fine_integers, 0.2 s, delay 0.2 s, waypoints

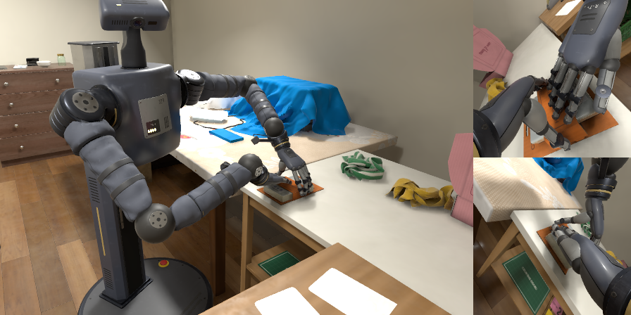R 424 179 751, 11 16 -98, 0 99 16, 31, tips 55 103 75, 27 145 96, 5 155 100, -17 145 97, -40 123 85. L 464 277 771, 7 -3 -100, -90 44 -8, 96, tips 16 26 115, 21 -113 121, 4 -109 124, -13 -110 120, -28 -105 102. Base. Camera 796 -741 1310, -44 82 -38, 88 48 2
42389,17936,75093,169,30224,2395,3138,5493,10348,7495,2717,14476,9558,459,15496,9994,-1728,14495,9713,-3952,12322,8506,46400,27655,77081,-16443,26287,-1000,9600,1566,2586,11511,2131,-11348,12088,421,-10940,12418,-1275,-11030,11987,-2826,-10505,10172,0,0,0

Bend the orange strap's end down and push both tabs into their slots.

42472,17880,74820,205,30303,2328,3025,5503,10343,7497,2705,14510,9539,437,15334,10108,-1723,14508,9699,-3960,12290,8578,46316,27741,77051,-16374,26360,-978,9600,1565,714,12180,2031,-10545,12233,422,-11081,12085,-1218,-10943,11981,-2840,-10687,9992,-3,0,1
